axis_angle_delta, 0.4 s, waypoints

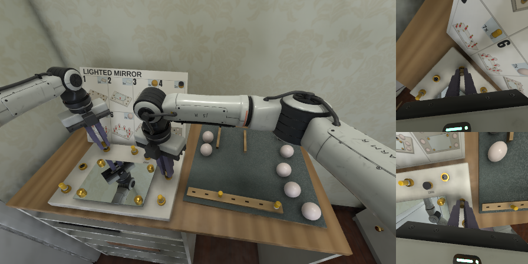R 460 26 881, 0 0 -100, -56 -83 0, 12. L 625 255 880, -1 0 -100, 59 -81 0, 12. Base. Head -11 44. Camera 150 -16 1345, 71 -14 -70, -19 -98 0

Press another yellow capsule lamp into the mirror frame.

right position: 0.0 0.0 -0.3; rotation: 0.93 0.34 -0.13 0.1; gripper: 0.0
left position: 0.0 0.0 -0.2; rotation: 0.46 -0.86 0.23 0.1; gripper: 0.0
base: 0.0 0.0 0.0
